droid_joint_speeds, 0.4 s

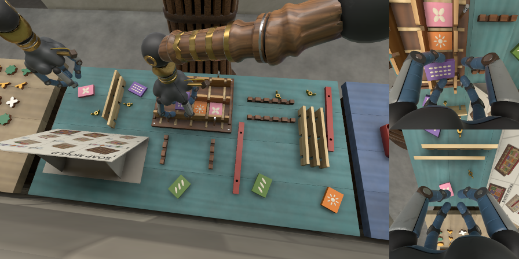R joints 90 90 -116 131 72 -70 89, 427 -449 987, 1 0 -100, 71 -70 0, 30, tips 0 -25 178, 25 0 179, 0 25 179, -25 0 179. L joints 16 88 -120 117 70 -71 -28, 488 -16 931, 8 9 -99, 70 70 12, 62, tips 0 37 177, 45 4 179, -4 -44 179, -38 0 177. Torso joints 462. Base. Camera 804 115 1604, -32 -9 -94, -11 99 -6

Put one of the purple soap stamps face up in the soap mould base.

[0.00, 0.00, 0.00, 0.00, 0.00, 0.00, -0.01, 0.84, 0.000, 0.000, 0.000, 0.000, 0.000, 0.000, 0.000, 0.000, 0.000, 0.000, 0.000, 0.000, -0.01, -0.02, -0.01, -0.01, -0.02, 0.01, 0.00, 0.76, 0.000, 0.000, 0.000, 0.000, 0.000, 0.000, 0.000, 0.000, 0.000, 0.000, 0.000, 0.000, 0.000, 0.000, 0.000, 0.000]
